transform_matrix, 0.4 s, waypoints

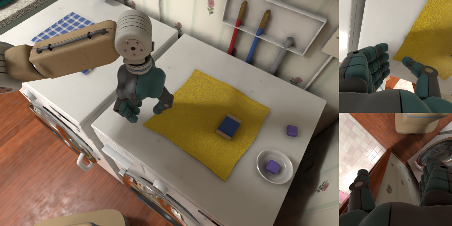R 418 -241 908, 0 0 -100, 0 100 0, 156, tips 0 -96 181, 43 93 184, 14 93 184, -14 93 184, -43 93 184. L 452 393 926, 0 1 -100, 94 -33 0, 37, tips 0 33 180, 43 -30 183, 14 -30 183, -14 -30 183, -43 -30 183. Camera 464 22 1492, 8 51 -86, 99 -16 0
right matrix: -1.000 0.000 -0.001 0.418 0.000 1.000 -0.002 -0.241 0.001 -0.002 -1.000 0.908; gripper: 0.156; thumb: 0.000 -0.096 0.181; index: 0.043 0.093 0.184; middle: 0.014 0.093 0.184; ring: -0.014 0.093 0.184; little: -0.043 0.093 0.184
left matrix: 0.329 0.944 0.004 0.452 0.944 -0.329 0.008 0.393 0.009 0.001 -1.000 0.926; gripper: 0.037; thumb: 0.000 0.033 0.180; index: 0.043 -0.030 0.183; middle: 0.014 -0.030 0.183; ring: -0.014 -0.030 0.183; little: -0.043 -0.030 0.183

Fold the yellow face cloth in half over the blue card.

right matrix: -1.000 0.000 -0.001 0.418 0.000 1.000 -0.001 -0.241 0.001 -0.001 -1.000 0.907
left matrix: 0.329 0.944 0.006 0.459 0.944 -0.329 -0.001 0.375 0.001 0.006 -1.000 0.888; gripper: 0.038
